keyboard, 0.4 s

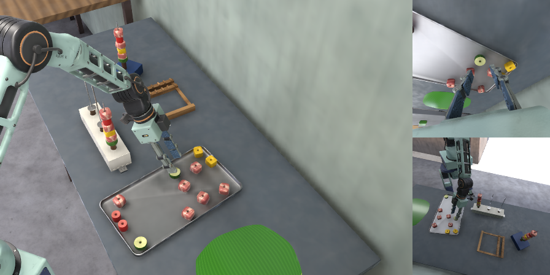R -94 966 810, 37 93 -7, 17 1 99, 48. Base. Camera 1042, 0 73 68, 100 -1 0

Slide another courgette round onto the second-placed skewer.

> f36 w1
